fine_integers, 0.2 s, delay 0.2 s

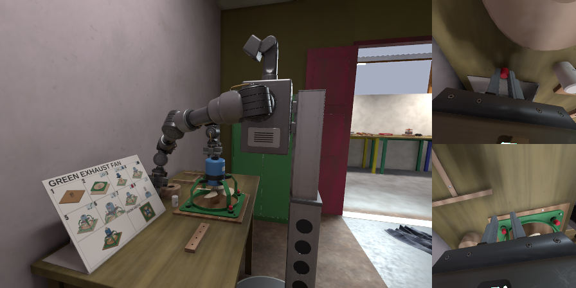R 398 -216 141, -2 7 -100, -99 -11 1, 27. L 593 117 26, 3 32 -95, -100 8 -1, 17. Base. Camera -50 950 459, 34 -93 -14, -94 -34 0
39823,-21571,14142,-23068,20713,886,2665,59309,11722,2642,-19467,21175,3202,1668,0,0,0

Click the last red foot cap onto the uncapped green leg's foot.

39805,-21554,14156,-23066,20712,883,2665,58578,11731,6390,-22179,18710,3640,0,16,0,0
